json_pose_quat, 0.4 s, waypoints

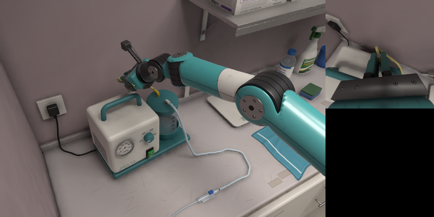R 922 -490 292, 74 -34 -59, -25 -94 23, 10. Camera 607 189 818, 20 -72 -67, -96 -28 2
{"arm": {"position": [0.922, -0.490, 0.292], "rotation": [0.159, 0.889, -0.064, 0.425], "gripper": 0.010}}

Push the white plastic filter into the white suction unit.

{"arm": {"position": [0.925, -0.484, 0.285], "rotation": [0.166, 0.908, -0.059, 0.379], "gripper": 0.000}}
